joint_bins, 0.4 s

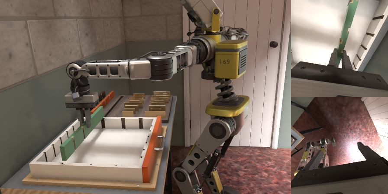R joints 94 97 -68 126 106 -111 32, 270 -395 210, 0 0 -100, 0 -100 0, 110. L joints 93 101 -92 78 89 -90 93, 269 652 94, 0 0 -100, 90 44 0, 14. Torso joints 387. Base. Camera -431 1212 455, 57 -77 -30, -82 -58 -6

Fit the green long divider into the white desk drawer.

128 128 128 128 128 128 128 255 126 127 124 125 131 133 126 0 128 128 128 128
